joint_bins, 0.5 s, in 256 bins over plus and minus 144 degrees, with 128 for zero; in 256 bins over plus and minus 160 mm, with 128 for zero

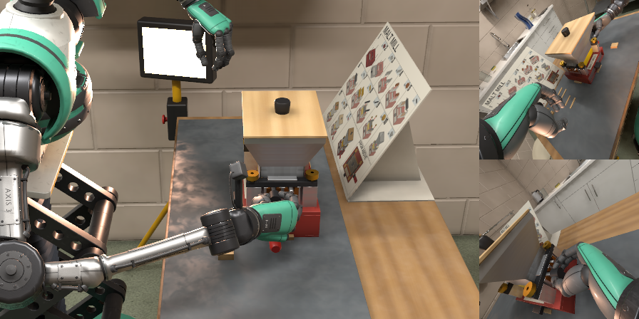R joints 7 47 -11 110 98 -36 30, 496 -144 112, 0 96 -28, 99 -4 -13, 14, tips 15 32 123, 23 60 124, 6 62 125, -10 43 56, -22 42 51. L joints 66 101 -46 140 99 -56 7, 377 243 236, -1 -1 -100, -82 57 0, 20, tips 15 -29 124, 23 -65 125, 6 -64 125, -10 -41 66, -21 -39 59. Torso joints 214. Base. Camera 386 -1327 858, 3 87 -49, 100 -3 0

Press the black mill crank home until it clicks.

127 128 130 127 130 127 126 2 128 126 129 128 128 128 128 128 128 128 128 128 128 128 128 128 128 128 128 128 128 129 54 128 128 128 128 128 128 128 128 128 128 128 128 128 128 128 128 128 128 128
